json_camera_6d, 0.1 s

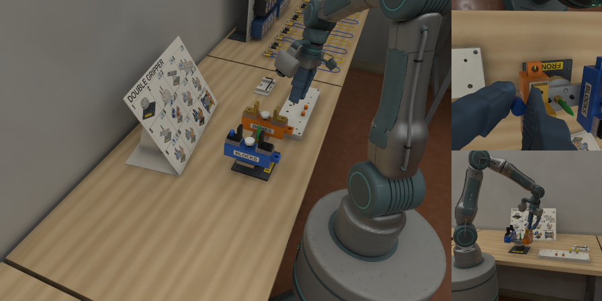R 215 -162 1119, -19 84 51, -64 30 -71, 14. Base. Camera 1695, 3 -74 -67
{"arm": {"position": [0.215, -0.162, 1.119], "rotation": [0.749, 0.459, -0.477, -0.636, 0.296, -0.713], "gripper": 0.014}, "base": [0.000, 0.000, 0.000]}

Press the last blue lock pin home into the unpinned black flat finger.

{"arm": {"position": [0.191, -0.147, 1.072], "rotation": [0.805, 0.414, -0.426, -0.567, 0.321, -0.759], "gripper": 0.008}, "base": [0.000, 0.000, 0.000]}
